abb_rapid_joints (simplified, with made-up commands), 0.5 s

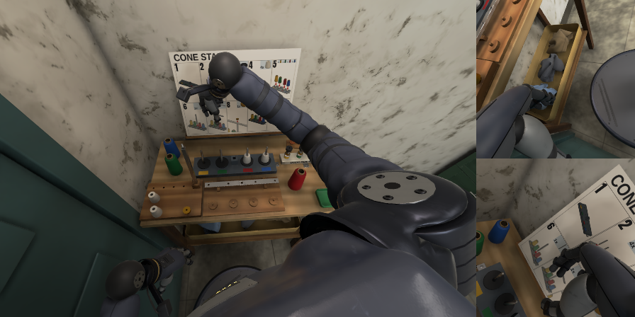R joints 49 37 -33 112 36 -102 36, 563 -227 273, 0 -8 -100, 100 1 0, 41, tips 15 19 124, 24 75 125, 6 75 125, -10 40 66, -21 39 59. L joints -15 14 -25 123 20 -88 -38, 267 97 -22, -13 25 -96, -34 90 28, 96, tips 15 12 123, 21 -106 124, 4 -106 125, -13 -107 122, -28 -104 102. Torso joints 737. Base. Head -33 52. Camera 113 -40 661, 52 -33 -79, -54 -84 0
T_ROB_R: MoveAbsJ [49.1,37.0,-32.8,112.4,35.6,-101.6,36.2], v10, fine, tool0;
T_ROB_R: g_MoveTo 41.3;
T_ROB_R: Set_thumb [14.6,18.8,124.1];
T_ROB_R: Set_index [24.0,75.1,125.4];
T_ROB_R: Set_middle [6.3,75.1,125.5];
T_ROB_R: Set_ring [-9.7,40.4,65.8];
T_ROB_R: Set_little [-21.5,38.9,59.4];
T_ROB_L: MoveAbsJ [-15.2,13.9,-25.2,123.3,20.0,-88.2,-37.8], v10, fine, tool0;
T_ROB_L: g_MoveTo 96.0;
T_ROB_L: Set_thumb [15.0,12.0,123.1];
T_ROB_L: Set_index [21.1,-105.7,124.2];
T_ROB_L: Set_middle [4.0,-106.2,125.3];
T_ROB_L: Set_ring [-12.5,-106.9,121.5];
T_ROB_L: Set_little [-28.1,-104.4,102.2];
Set_torso [736.9];
Set_base [0.0,0.0,0.0];
Set_head [-32.6,52.1];

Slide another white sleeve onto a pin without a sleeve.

T_ROB_R: MoveAbsJ [53.8,23.0,-41.5,103.6,31.8,-97.5,37.1], v300, fine, tool0;
T_ROB_R: g_MoveTo 41.2;
T_ROB_R: Set_thumb [14.7,19.0,124.1];
T_ROB_R: Set_index [24.0,75.1,125.3];
T_ROB_R: Set_middle [6.3,75.2,125.5];
T_ROB_R: Set_ring [-9.8,40.2,65.7];
T_ROB_R: Set_little [-21.5,39.0,59.8];
T_ROB_L: MoveAbsJ [-15.2,13.9,-25.2,123.2,20.1,-88.1,-37.8], v10, fine, tool0;
Set_head [-32.4,52.1];
